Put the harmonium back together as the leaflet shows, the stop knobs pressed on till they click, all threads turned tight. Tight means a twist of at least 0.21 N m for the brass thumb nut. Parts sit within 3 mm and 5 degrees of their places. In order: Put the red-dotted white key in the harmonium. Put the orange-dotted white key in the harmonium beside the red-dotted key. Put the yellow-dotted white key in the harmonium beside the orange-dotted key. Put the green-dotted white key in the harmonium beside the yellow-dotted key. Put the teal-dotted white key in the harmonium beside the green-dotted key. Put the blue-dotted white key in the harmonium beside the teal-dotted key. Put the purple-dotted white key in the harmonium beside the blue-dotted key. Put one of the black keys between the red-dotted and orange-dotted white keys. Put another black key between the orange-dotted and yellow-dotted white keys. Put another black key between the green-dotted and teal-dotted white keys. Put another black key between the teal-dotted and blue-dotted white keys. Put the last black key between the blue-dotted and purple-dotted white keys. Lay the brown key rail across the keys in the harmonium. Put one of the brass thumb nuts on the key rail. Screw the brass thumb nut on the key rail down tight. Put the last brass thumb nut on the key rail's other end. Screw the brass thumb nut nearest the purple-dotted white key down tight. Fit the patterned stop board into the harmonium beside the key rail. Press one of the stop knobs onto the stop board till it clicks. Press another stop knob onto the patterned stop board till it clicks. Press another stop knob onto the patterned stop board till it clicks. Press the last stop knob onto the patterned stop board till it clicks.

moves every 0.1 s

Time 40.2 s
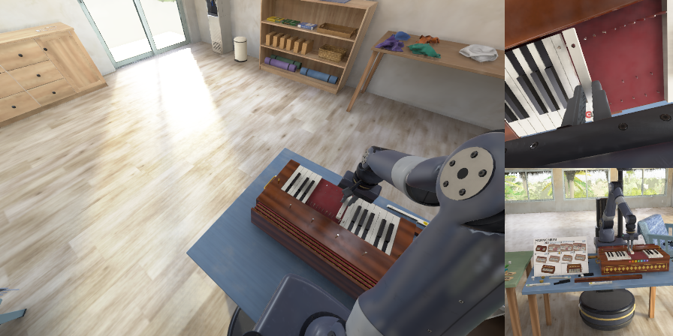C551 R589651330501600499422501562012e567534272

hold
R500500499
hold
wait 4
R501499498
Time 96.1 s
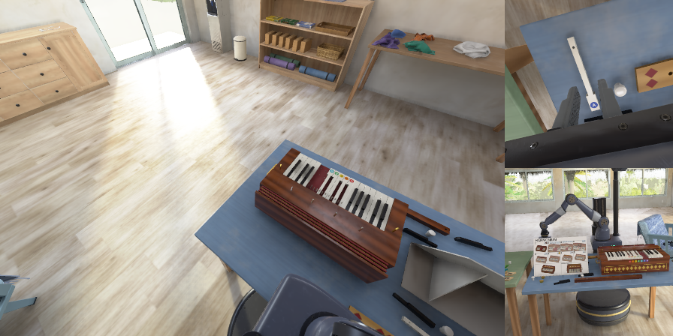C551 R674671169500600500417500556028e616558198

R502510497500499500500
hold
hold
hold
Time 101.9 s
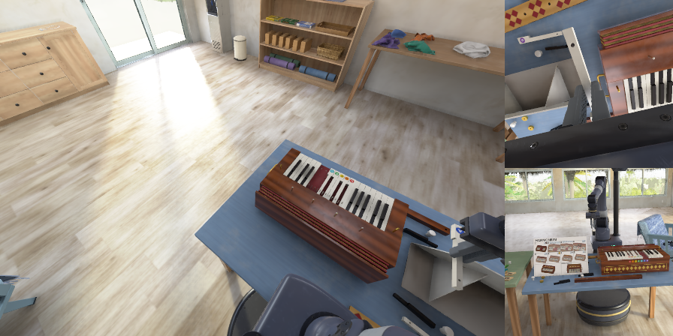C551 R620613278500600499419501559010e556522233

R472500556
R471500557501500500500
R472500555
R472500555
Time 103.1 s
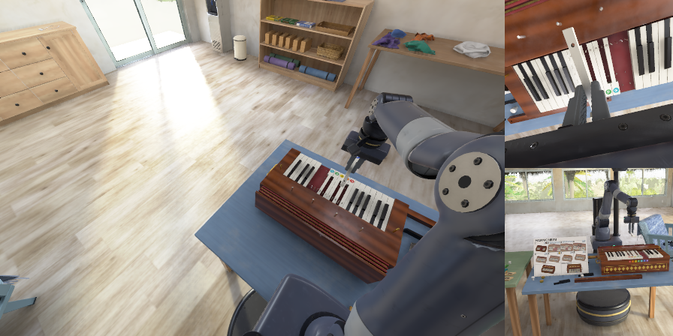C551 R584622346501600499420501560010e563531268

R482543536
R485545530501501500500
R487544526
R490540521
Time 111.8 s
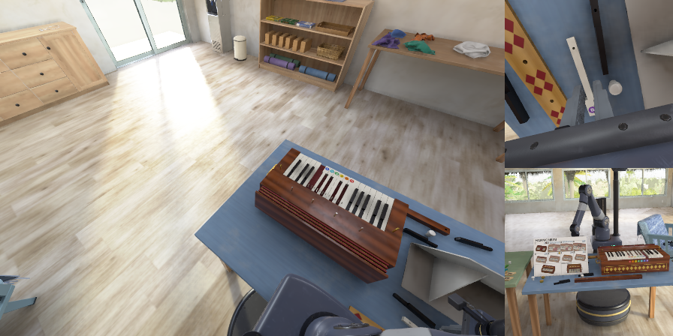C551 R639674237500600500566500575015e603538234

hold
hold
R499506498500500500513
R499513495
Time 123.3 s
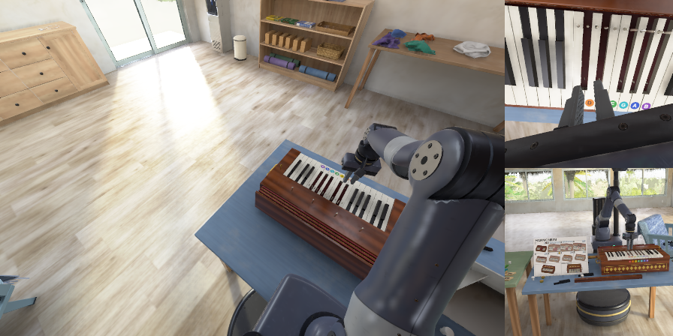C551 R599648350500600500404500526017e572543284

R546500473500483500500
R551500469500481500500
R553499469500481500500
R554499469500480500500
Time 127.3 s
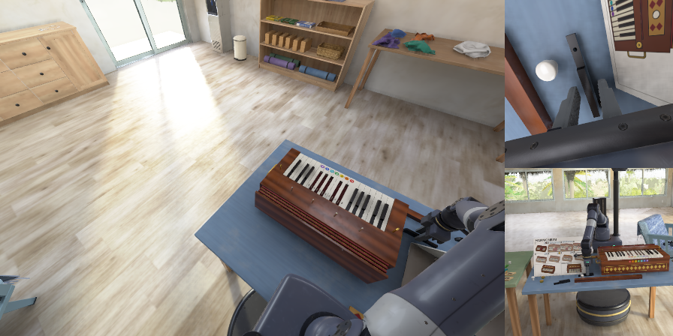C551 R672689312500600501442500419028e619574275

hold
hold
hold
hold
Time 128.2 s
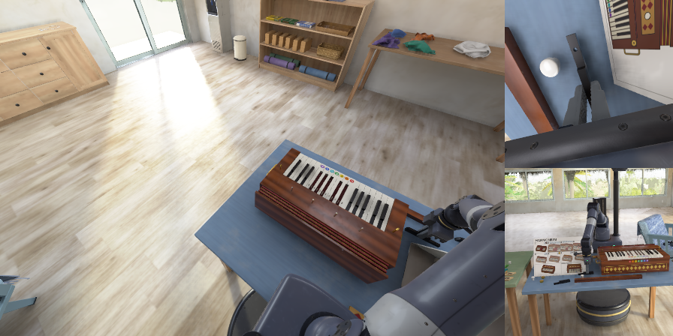C551 R672684312500600501441501419009e618571275

R496466501500508500500
R493462503500513500500
R489458504500518500500
R485450506500524500500
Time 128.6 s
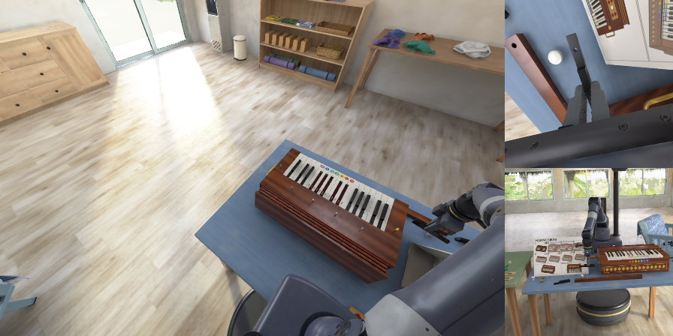C551 R669668313501600501427501432009e612561272

R479446508500528501500
R468450512500531501500
R458459517500532500500
R450472521500530500500
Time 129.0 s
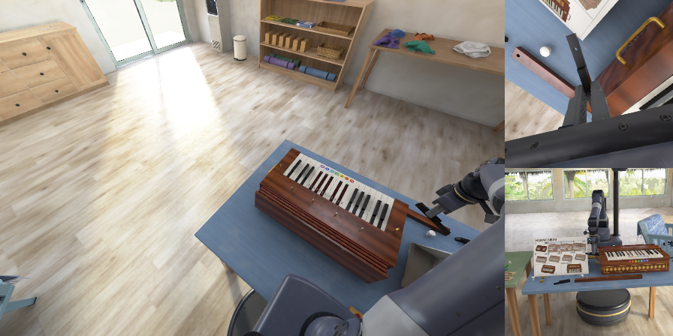C551 R656647319501600500405501470009e599547270

R445484523500528501500
R443494524500526501500
R444498524500524501500
R445499524500523500500
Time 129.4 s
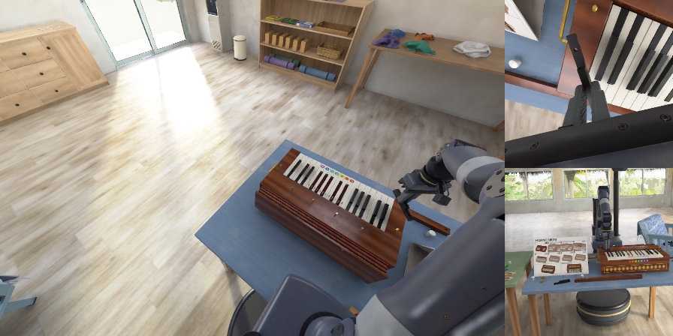C551 R633643329501600500400501509009e586541272

R449500521500521500500
R460500516501516501500
R469499513501513501500
R474500510500511501500
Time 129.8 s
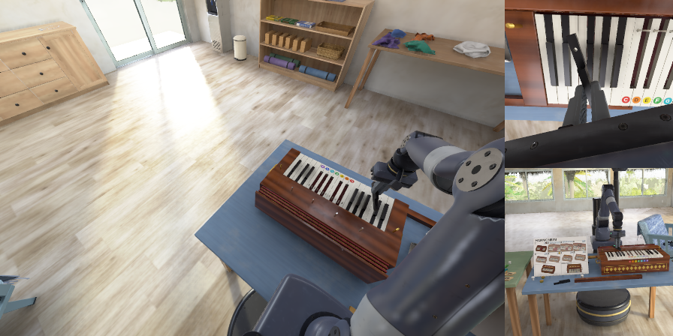C551 R614643337501600500406501535009e578539275

R477500509500509500500
R478500509500509500500
R476499510500510500500
R476500510500510500500
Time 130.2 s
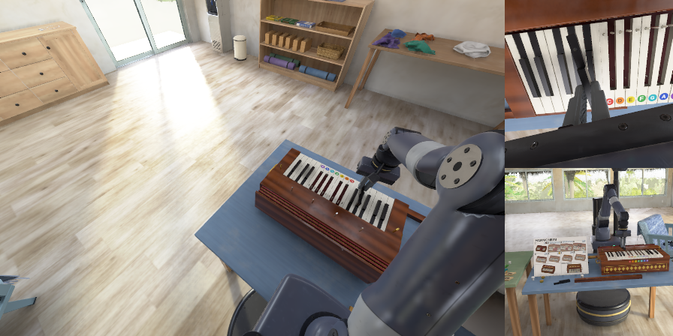C551 R604643341501600499412501548009e573539277

R478502509501510500500
R481506507501510500500
R485510505500508500500
R492515503500505501500
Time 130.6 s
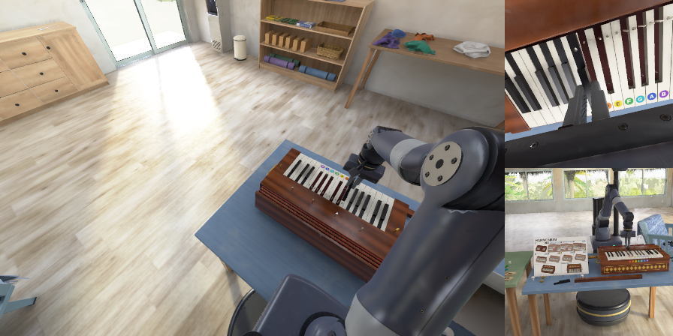C551 R596646345501600499420501560009e570539280

R498515500
R500508499
hold
R500499499
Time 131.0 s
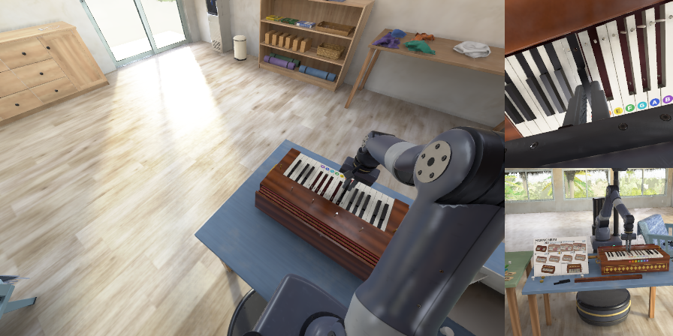C551 R595650345500600500421500562009e571541282

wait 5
R501499498
hold
hold
hold
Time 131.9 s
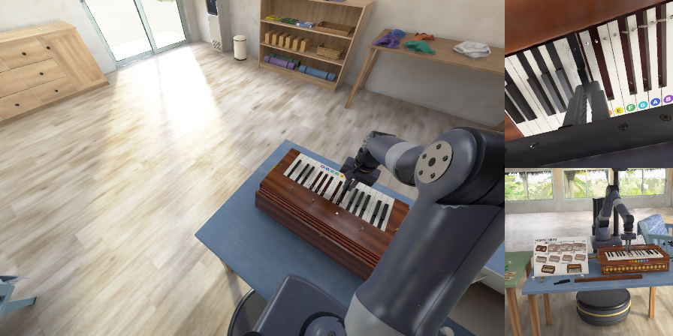C551 R595650345500600500421500561009e571541281

R500500499500500499500
R500502500
R500504500
R500505500
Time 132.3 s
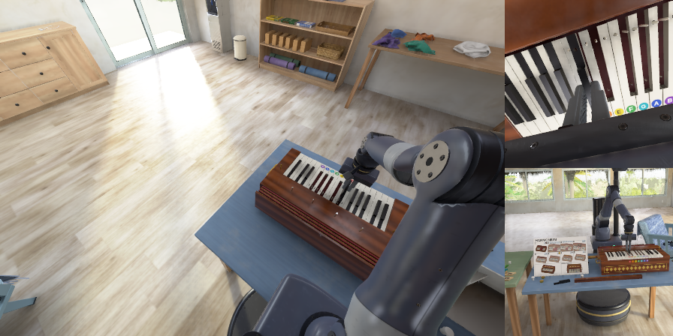C551 R595652345501600499421501561009e571541282

R500505499
R500504499
R501504499
R501504499
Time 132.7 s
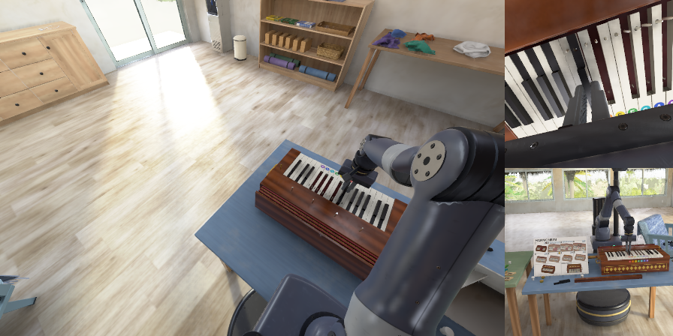C551 R595654345501600500421501561009e571542283

R500505499
R500505499
R500505499
R500504499
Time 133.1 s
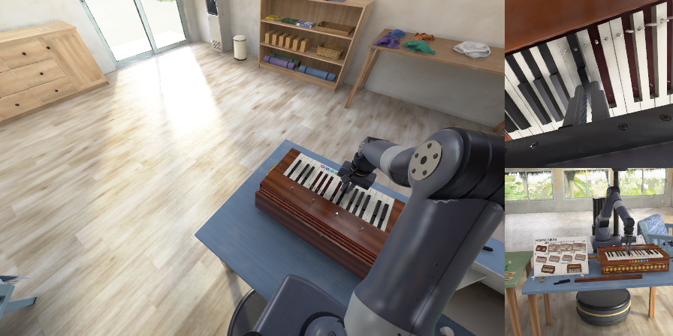C551 R595656345501600499421501561009e572543284

R500504499
R500504499
R500504499
R500504499
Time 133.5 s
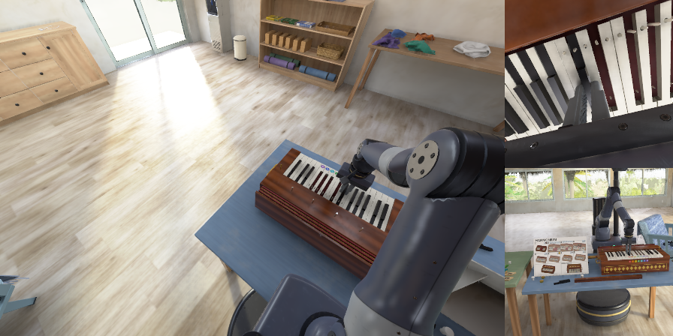C551 R595658346501600499421501561009e572544285

hold
R500499499
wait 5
R500499499500500500510
R501499498500500500506
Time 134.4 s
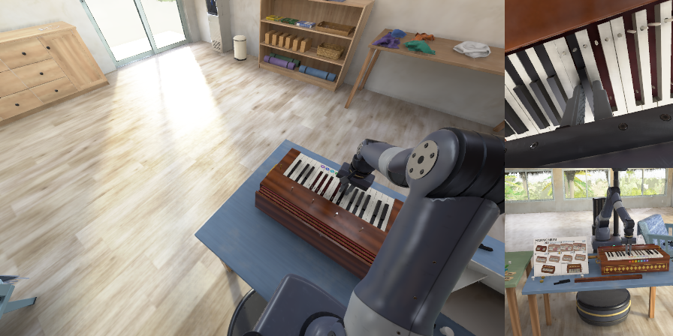C551 R595658346501600499421501561018e572544285

hold
R500499499
R500498499
R500490499
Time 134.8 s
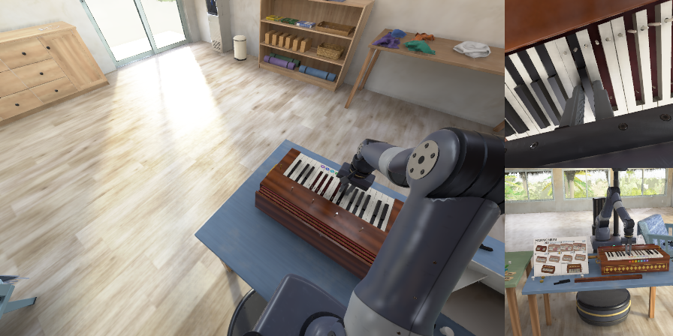C551 R595658345501600499421501561015e572544285

R500481498
R500475496500502500500
R501473492500505500500
R503478483500508500500
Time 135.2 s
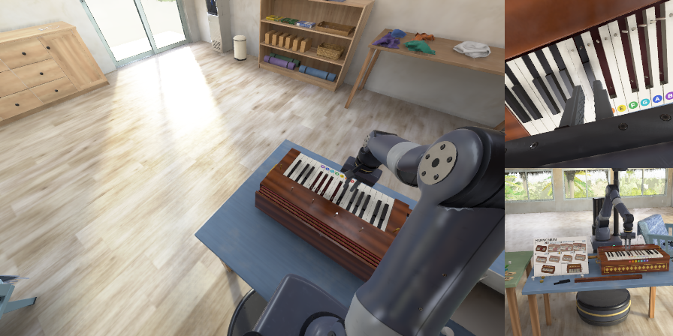C551 R595647343501600499424501565015e571540280

R504484474500510500500
R504491470500510500500
R504495469500510500500
R505497467500510500500
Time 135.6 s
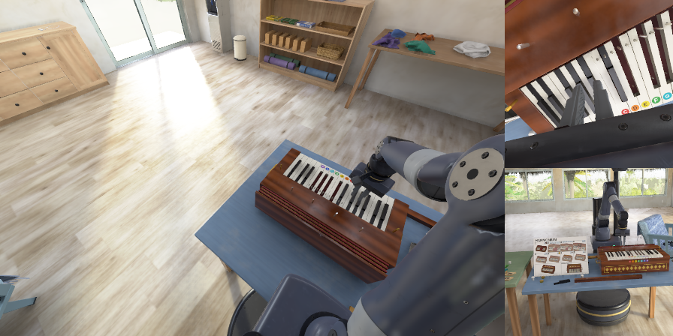C551 R597644331501600499435501576015e570534271

R505498467500509500500
R505499467500509500500
R505499465500510500500
R506499457500512500500
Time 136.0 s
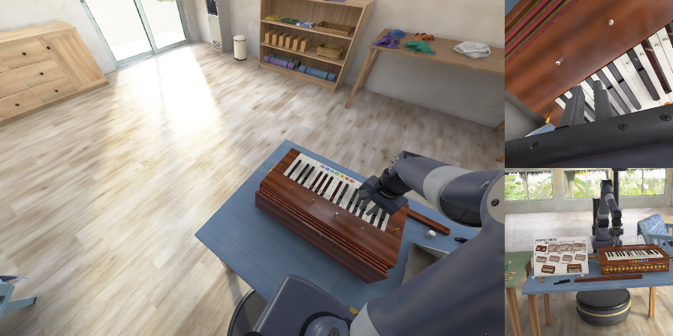C551 R600644316501600500447501585015e569529261

R508499449500514500500
R509499443500515500500
R509500439500517500500
R509500436500517500500
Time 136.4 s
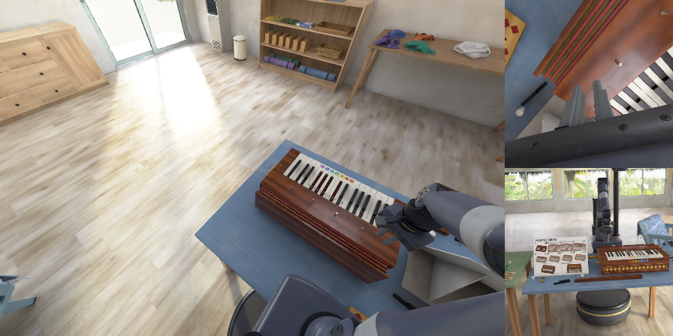C551 R603644291500600500469500595015e565525247

R510500437499517500500
R510500437499518500500
R509500437499517500500
R510499436499517500500
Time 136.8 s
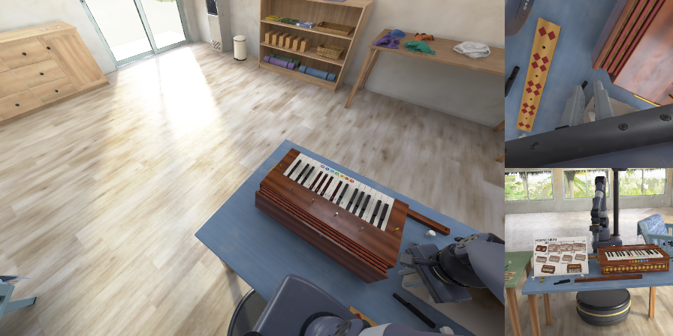C551 R607644264500600500494500600015e559522235

R510500436499518499500
R510500437499518499500
R510501437499518500500
R510507437499519500500
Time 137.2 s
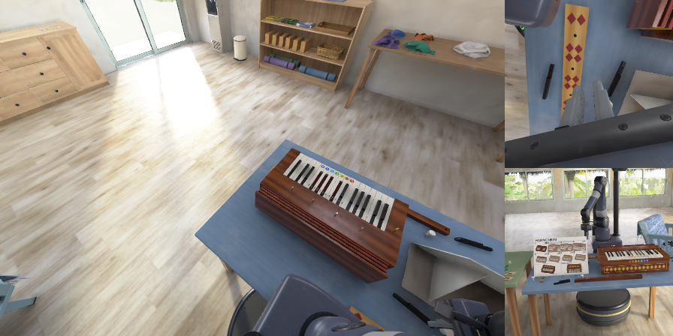C551 R611644237500600501522499598015e555522230

R510514440499520500500
R509523446499521500500
R509532451499522500500
R508539459499521500500
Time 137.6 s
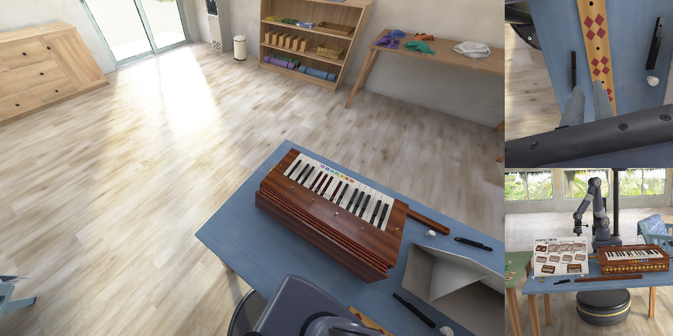C551 R615655215500600501552499586015e569524226

R507544466499521500500
R505539475499517500500
R503531482499513500500
R503524487499510500500
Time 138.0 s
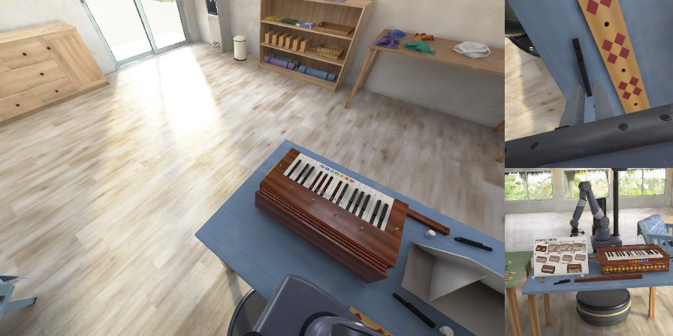C551 R616671205500600501570499571015e589531216

R502518491499507500500
R501509496
R500503499
hold
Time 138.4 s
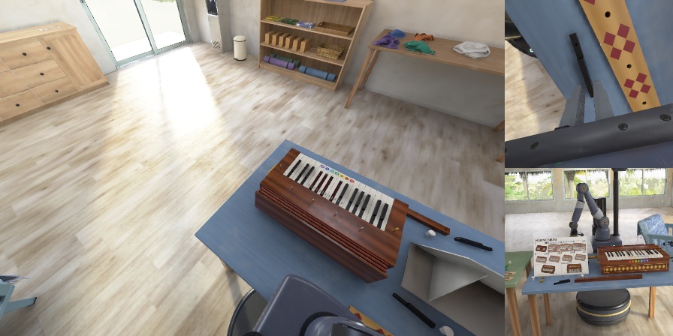C551 R616674203500600500573500568015e594534212

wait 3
R500500501
R500500502
hold
hold
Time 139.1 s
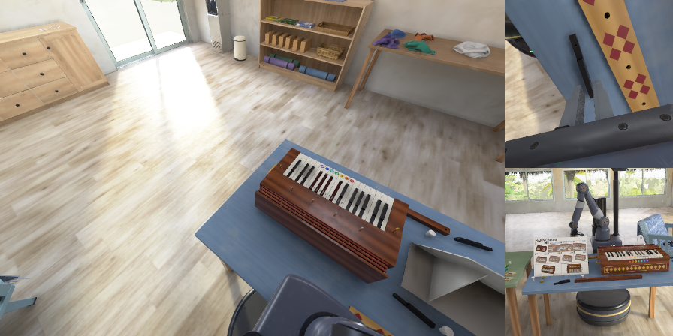C551 R617675204500600500573500568015e594535213

hold
R499508498500500500513
R498518497
R497524497
R497525497
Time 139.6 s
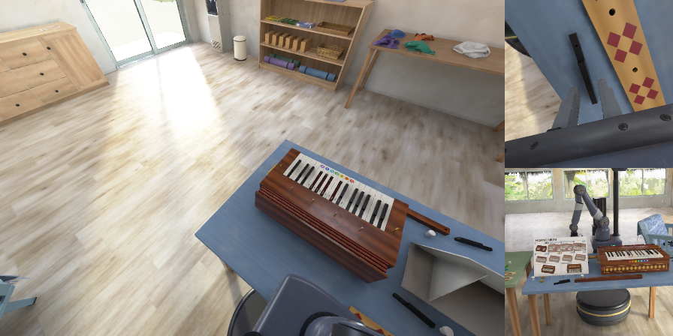C551 R616681203500600500573500568028e601539209

R499522498
R500517500
R500509500
hold
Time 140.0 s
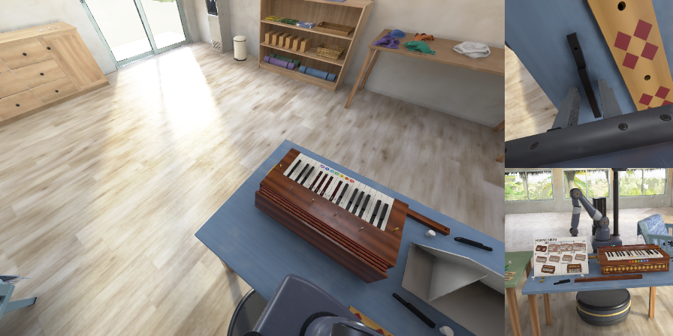C551 R615689202500600500573500568028e607546206

hold
hold
R500500501500500499472
hold
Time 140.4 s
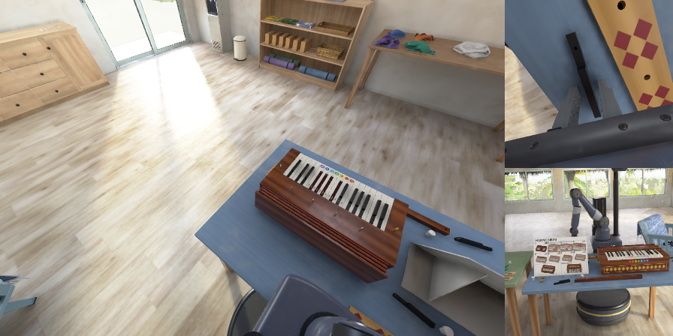C551 R615689202501600500573499568023e607546206

hold
hold
hold
hold
R500495500
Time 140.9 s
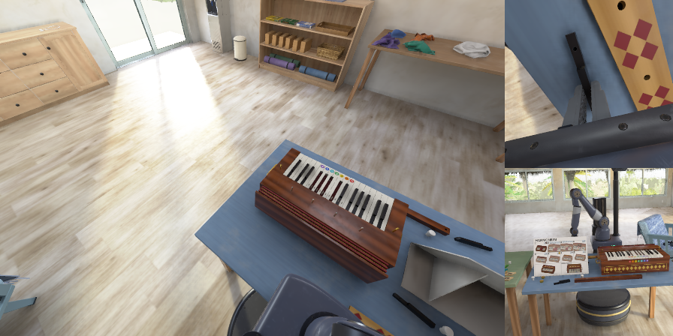C551 R615689202501600500573499568010e607546206

R500486500
R499477501500499500500
R498470503500497501500
R498466505500494501500
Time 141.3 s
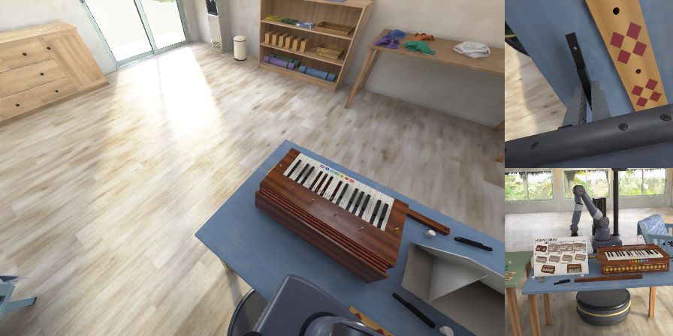C551 R615680203500600500572500570010e599538210

R498463508500491500500
R498458511500487500500
R497450514500484500500
R496445521500481500500
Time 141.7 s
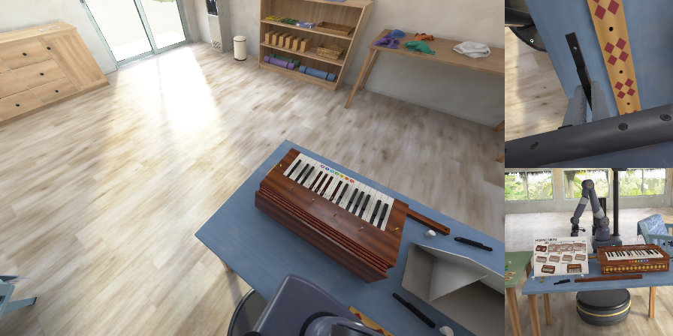C551 R615661207501600500558500582010e578527220

R494449530500480501500
R493456541500479501500
R491469550500479500500
R490481557501480500500
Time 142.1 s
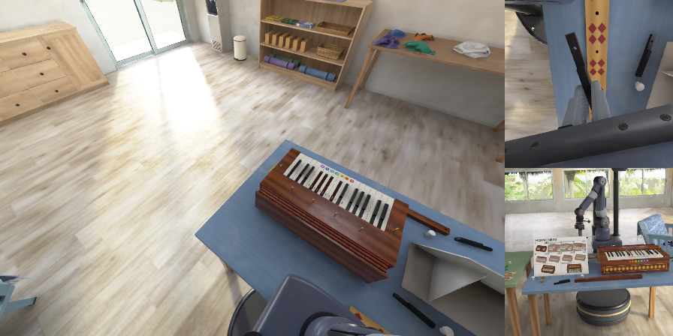C551 R612642223501600499530501595010e554522229

R490492561501482501500
R491498561501484501500
R491500561501484501500
R490500563501484501500
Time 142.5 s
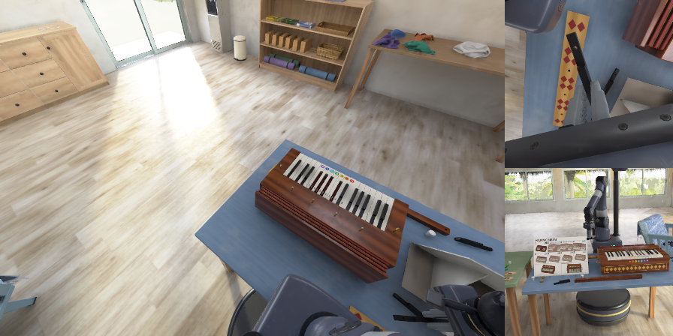C551 R607640249501600498505502600009e550522229

R490501564501485500500
R490501563502485500500
R490501562502484501500
R490501563501484501500
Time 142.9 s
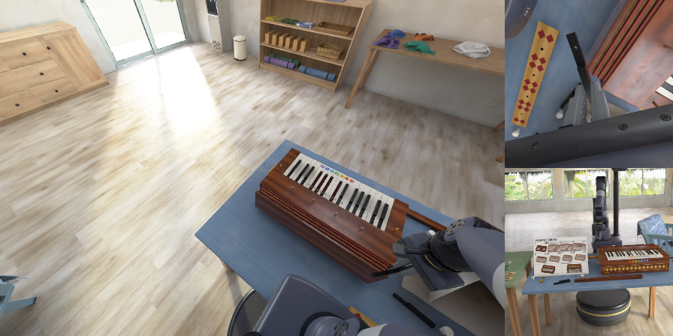C551 R603640276501600499481501598009e558522235

R490501562501485501500
R490501562501484501500
R490501563501484501500
R490501562501485500500
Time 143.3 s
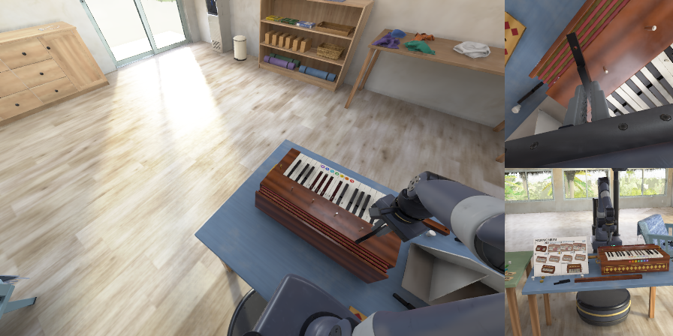C551 R598640302500600499459501591009e564525249

R490501561501485500500
R491501555500486501500
R493501546500488501500
R494501537501490500500
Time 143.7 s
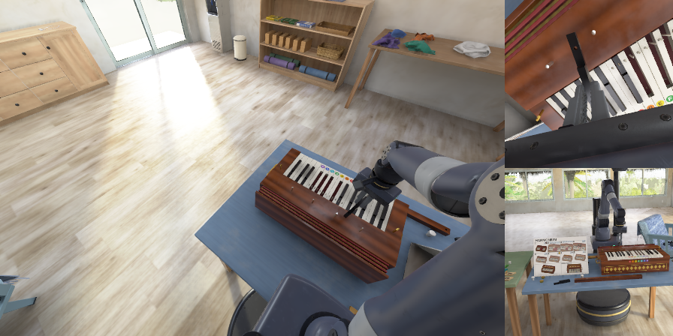C551 R594640325500600498441501581009e567530264

R494501532501492500500
R495501530501492500500
R496502528500492500500
R495502527500492500500
